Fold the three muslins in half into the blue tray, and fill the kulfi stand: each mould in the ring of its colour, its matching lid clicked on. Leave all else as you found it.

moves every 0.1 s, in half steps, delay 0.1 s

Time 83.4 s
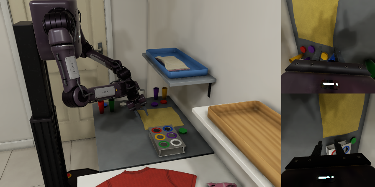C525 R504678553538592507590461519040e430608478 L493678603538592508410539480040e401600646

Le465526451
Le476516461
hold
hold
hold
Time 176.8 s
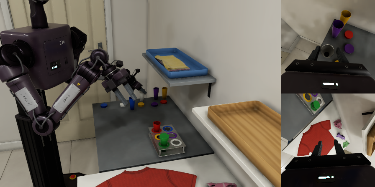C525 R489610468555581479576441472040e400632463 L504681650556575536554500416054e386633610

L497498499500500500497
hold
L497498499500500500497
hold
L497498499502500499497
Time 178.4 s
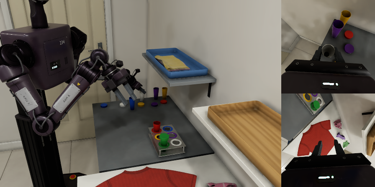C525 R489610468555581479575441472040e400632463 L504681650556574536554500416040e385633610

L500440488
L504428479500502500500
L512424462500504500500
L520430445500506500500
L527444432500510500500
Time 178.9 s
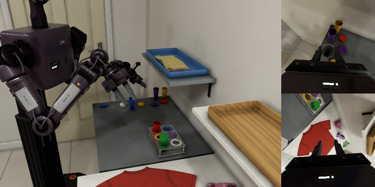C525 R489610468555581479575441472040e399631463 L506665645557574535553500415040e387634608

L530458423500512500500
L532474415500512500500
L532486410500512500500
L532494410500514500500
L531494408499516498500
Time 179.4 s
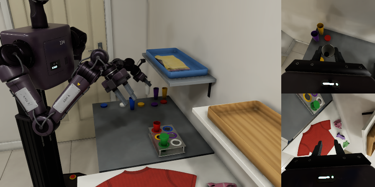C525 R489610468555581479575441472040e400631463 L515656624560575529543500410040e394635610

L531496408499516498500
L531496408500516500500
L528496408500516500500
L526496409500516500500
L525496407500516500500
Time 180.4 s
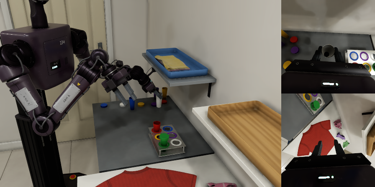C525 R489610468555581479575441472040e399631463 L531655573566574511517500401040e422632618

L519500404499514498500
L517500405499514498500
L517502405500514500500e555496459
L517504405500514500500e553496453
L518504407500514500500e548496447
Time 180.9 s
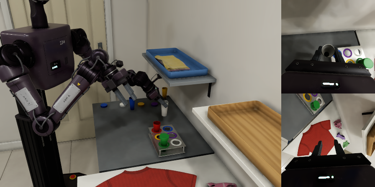C525 R489610468555581479575441472040e399631463 L537656547567574503503501400040e437630610

L517504405498514501500e544494442
L517506405497514499500e543492441
L518510407499512498500e540490438
L517518410500512500500e535488434
L516524415500510500500
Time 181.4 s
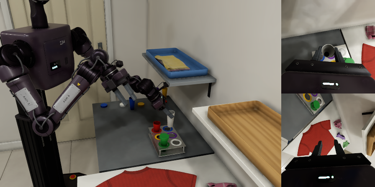C525 R489610468555581479575441472040e399632463 L543659522567574494491500400040e449628595

L513526426500508500500
L511524442499508498500
L507518461
L503510477500502500500
hold
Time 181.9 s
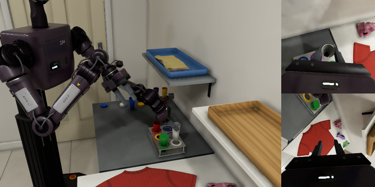C525 R489610467555581479575441471040e399631463 L547666503566574490484500401040e455625582

L499498498
hold
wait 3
L497500502
hold
L497498502
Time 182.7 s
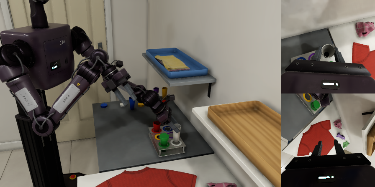C525 R489610467555581479575441471040e399631463 L547666502566574489483500401040e456625580

hold
hold
L500504500
L499510498
L499514498
L499518498
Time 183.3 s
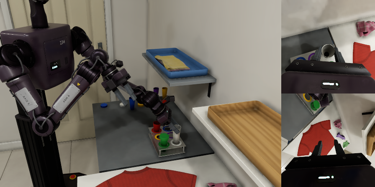C525 R489610467555581479575441471040e399631463 L547668502566574489484501401040e456625580

L497522499
L496526500
L498526501
L498526501
L498522501
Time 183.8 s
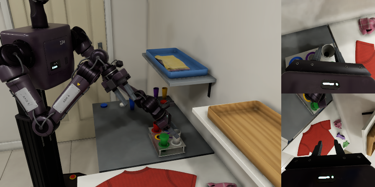C525 R489610467555581479575441471040e399631463 L547675502566574489484500401040e455625579

L497518502
L498510501
L497506499
hold
hold
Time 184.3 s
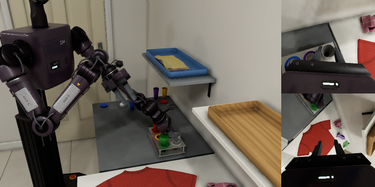C525 R489610467555581479575441471040e399631463 L547679502566574489484500401040e455625578

L498498501500500500512
hold
hold
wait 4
L494494501
L489488502
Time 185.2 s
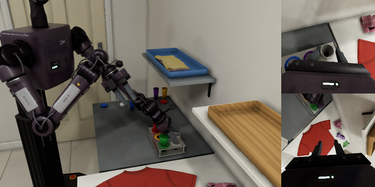C525 R489610467555581479575441471040e399631463 L547679502566574489483500401052e455625578

L486480504
L482474504
L480472505
L479474504
L483478503
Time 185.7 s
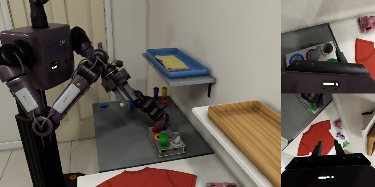C525 R489610467555581479575441471040e399631463 L543674502566574489483500401052e454626581

L489484502
hold
hold
hold
hold
L492488514
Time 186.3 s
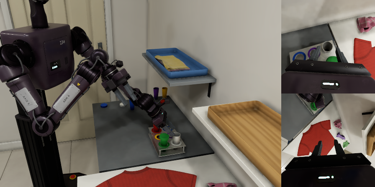C525 R489610467555581479576441471040e399631463 L541671503566574489484500401052e453627583

L486478530500498500500
L481472549500496500500
L480470564500494500500
L480480578500492500500
L479490585500490500503
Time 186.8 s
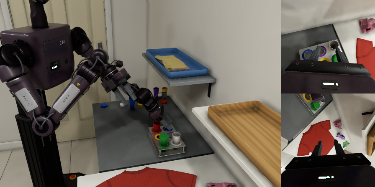C525 R489610467555581479575441471040e399631463 L538666512566574491486500401052e450628592

L477494589499490498500
L477494589499490498506e469498564
L480494590500488500500
L480496590502488499508
L479498588502488499500
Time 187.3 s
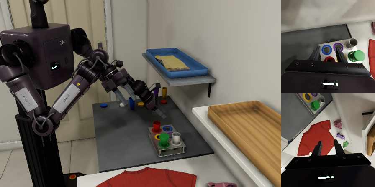C525 R489610468555581479575441471040e399631463 L533664537567574497496500400058e440629610

L480496590500488500503
L480496590500488500500
L480498590501488497500
L482498589501488497500
L482498589500488500500
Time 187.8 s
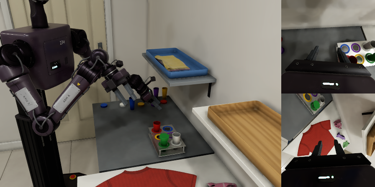C525 R489610468555581479575441471040e399631463 L527663562568573504507500400063e426627623

L482498589500490500500
L484498589502490499500
L487498590502490499500e452494513
L490500591502490499500e455496507
L492500590502492499500e458500500
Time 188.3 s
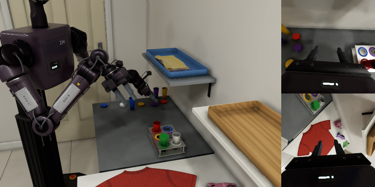C525 R489610468555581479575441471040e399631463 L524663586568573511516500401063e409626628

L493500589500492500500e465502496
L494500590499490498500e471502494
L495500592501490497500
L497500591502492499500
L499500590500490500500
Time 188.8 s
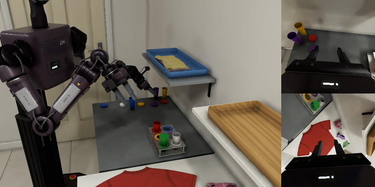C525 R489610468555581479575441472040e400632463 L522664612567572517524500403063e399626627

L499502590500490500500
L497502591502490499500e500494507
L495504592502488499500e502490511
L495506588500488500500e505494509
L495508576500488500500e507496507
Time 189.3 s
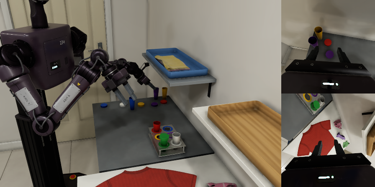C525 R490610468555581479576441471040e399631463 L522665637566572523533500406063e397626627

L497508560502490499500
L497506542502492499500
L498502527500494500500
L498498513
hold
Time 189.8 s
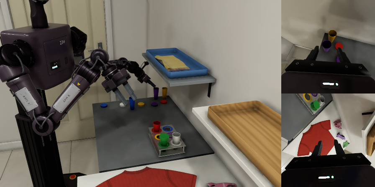C525 R489610468555581479575441472040e399632463 L522668652563572528541500409063e398625629

hold
hold
hold
L496498498
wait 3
L503506501
L509514504
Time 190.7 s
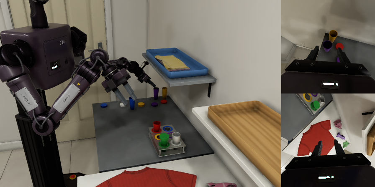C525 R489610468555581479575441472040e399631463 L522668652563572529541500409063e398625629

L516520507
L517526508
L517526508
L516526507
L516524507
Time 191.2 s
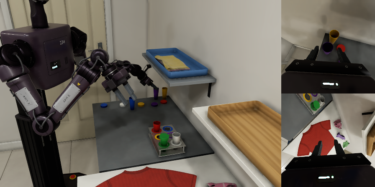C525 R490610468555581479575441472040e399631463 L527675655563572529541500409063e403625629

L516524507
L513518506
L508514505
L503506501
hold
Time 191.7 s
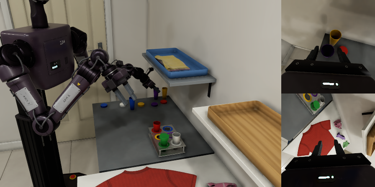C525 R490610468555581479576441472040e399632463 L531681657563572529541500409063e408625629

hold
L497498499500500500497
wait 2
L497496499
L497496499502500499497
hold
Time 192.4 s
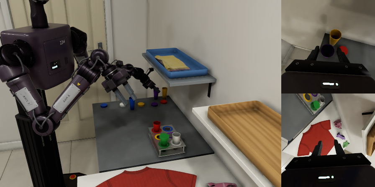C525 R489610468555581479576441472040e399632463 L531681656563572528541500409060e408625629

L497498499500500500497
hold
L497496499500500500497
hold
L497498499500500500497
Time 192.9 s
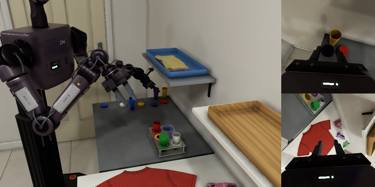C525 R489610468555581479575441472040e399632463 L531681657563572529541500409051e408625629

hold
L497498499500500500497
hold
L497496499500500500497
hold
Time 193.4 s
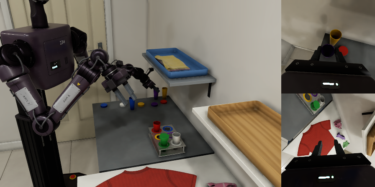C525 R489610468555581479575441472040e399632463 L531681657563572529541500409045e408625629

L499498498500500500497
hold
hold
hold
L495480496
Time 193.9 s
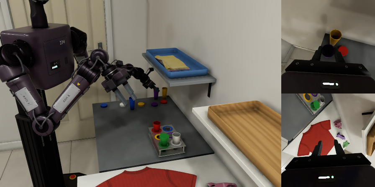C525 R489610468555581479575441472040e399632463 L531681657563572529541500409041e408625629

L494462490
L489452471499502498500e488496503
L486452450499504498500
L488458430500508500500
L490468415500510500500
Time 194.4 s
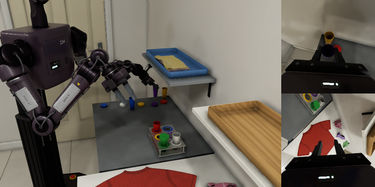C525 R489610468555581479575441472040e399631463 L529671649564572527539500408041e405625629

L493478408500510500500
L494486405500510500500
L495490407500512500500
L495492407500512500500e504500502
L496492406500510500500
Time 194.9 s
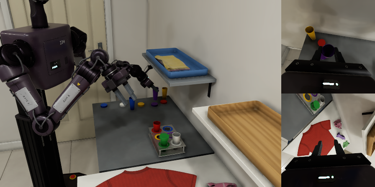C525 R490610468555581479576441471040e399631463 L528667624566572520529500404041e403627626

L498492405500510500500
L501492406499510498500
L503494405499512498500
L506496407500512500500
L511496407500512500500
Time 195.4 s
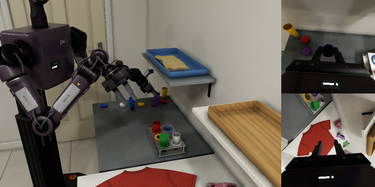C525 R489610468555581479575441472040e399631463 L528665598568572513520500402041e407627627

L513498406500512500500
L513498406500512500500e558500491
L514498407499514498500e557502486
L514498407499514498500e554506474
L515498406500514500500
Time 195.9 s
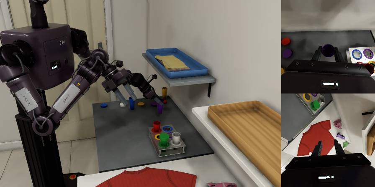C525 R490610468555581479575441472040e399631463 L533666572569572506508500400041e421628624

L515496406500514500500
L513498406500514500500
L513496406500514500500
L515496406499512498500
L515498406499512498500
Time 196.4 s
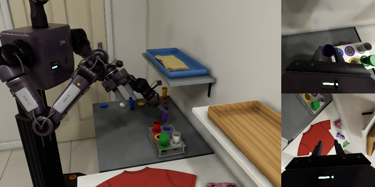C525 R489610468555581479575441472040e399631463 L538665546569572497496500400041e434630614

L514498407500512500500
L515498409500510500500
L513500422500508500500
L511500437500506500500
L506500456499504498500
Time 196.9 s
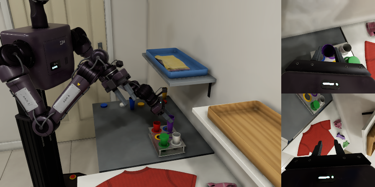C525 R489610467555581479575441471040e399631463 L542666525569572491487500401041e446630599

L503498475499504498500
L500498488
hold
hold
hold
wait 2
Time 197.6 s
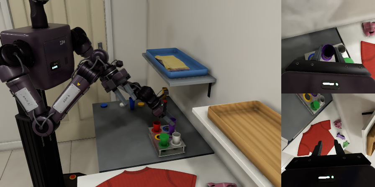C525 R489610467555581479575441471040e399631463 L543666518569572489485500401041e448629594

L499498503
hold
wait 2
L498504501
L498510501
L497516499
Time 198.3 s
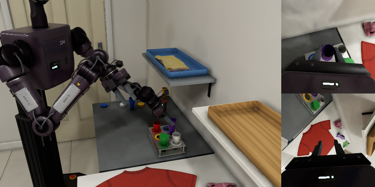C525 R489610468555581479575441471040e399631463 L544667518569572489485500401041e448629594

L497520499
L497524499
L497526499
L498526501
L498524501
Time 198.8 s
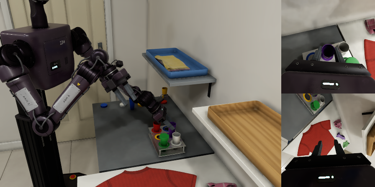C525 R489610468555581479575441471040e399631463 L544674518569572489485500401041e448630594

L497522499e506498494
L497516499e507496496
L498510501
L497506499
hold
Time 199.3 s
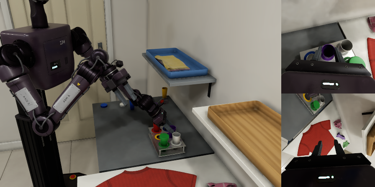C525 R489610468555581479575441471040e399631463 L544679518569572489485500401041e448629594

hold
L497500499500500500511
hold
hold
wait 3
L498496501
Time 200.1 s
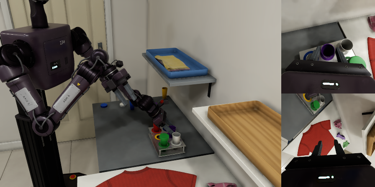C525 R489610467555581479576441471040e399631463 L544679518569572489485500401052e448629593

L494492501
L489488502
L485480502
L482474504
L479472504
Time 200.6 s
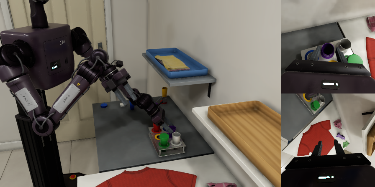C525 R489610467555581479575441471040e399631463 L541676518569572489485500401052e447629595

L478474502
L482480502
L489486502
L494492501
hold
